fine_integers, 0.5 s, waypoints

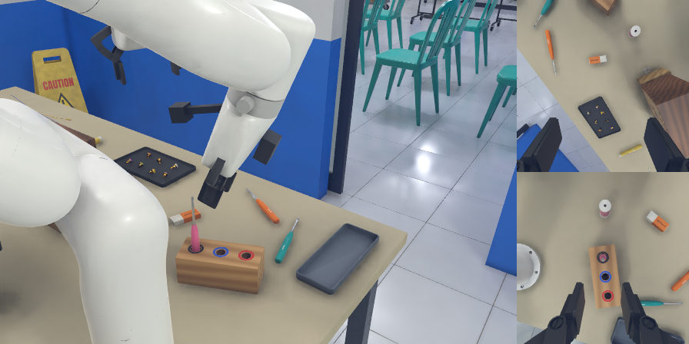R 287 -289 191, -10 36 -93, 97 26 0, 42. L 382 -64 307, 2 -8 -100, -85 53 -6, 89. Camera -196 -678 549, 74 48 -48, 55 -83 1
28745,-28932,19092,-17188,-22343,-3333,4237,38164,-6414,30656,15120,-27235,1267,8900

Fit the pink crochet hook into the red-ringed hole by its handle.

27950,-25771,9160,-17184,-22346,-3348,4235,38167,-6419,30659,15119,-27234,1264,8900
